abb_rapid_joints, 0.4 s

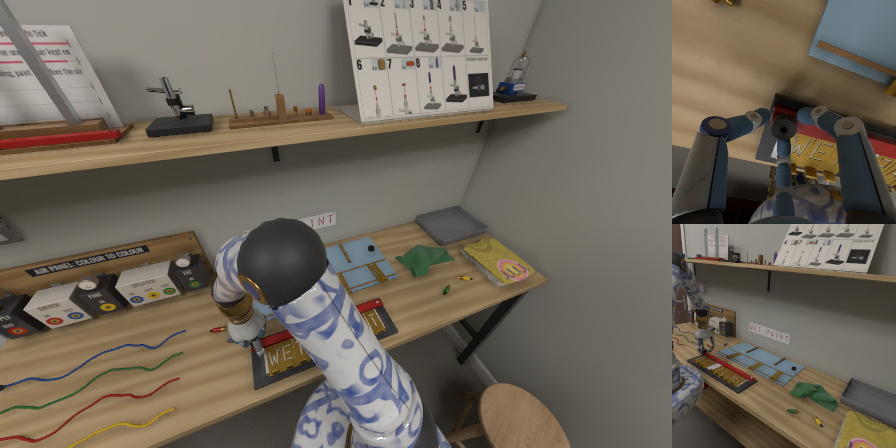R joints -39 27 -5 117 4 37 134, 390 232 895, -1 -1 -100, -20 -98 1, 36, tips 0 -26 147, 23 13 146, -23 13 147. Torso joints 541. Base. Camera 21 121 1577, 73 -27 -62, -35 -94 0
MoveAbsJ [-39.3,26.8,-4.8,116.9,3.5,36.8,133.6], vmax, fine, tool0;
g_MoveTo 36.2;
Set_thumb [0.0,-26.2,146.6];
Set_index [22.7,12.9,146.4];
Set_middle [-22.6,12.8,146.7];
Set_torso [540.9];
Set_base [0.0,0.0,0.0];

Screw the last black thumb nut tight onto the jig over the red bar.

MoveAbsJ [-34.7,20.2,-4.9,118.1,2.1,40.2,124.0], vmax, fine, tool0;
g_MoveTo 45.7;
Set_thumb [0.0,-31.2,146.6];
Set_index [26.3,15.0,146.4];
Set_middle [-26.1,15.3,146.7];
Set_base [-0.1,0.0,0.0];
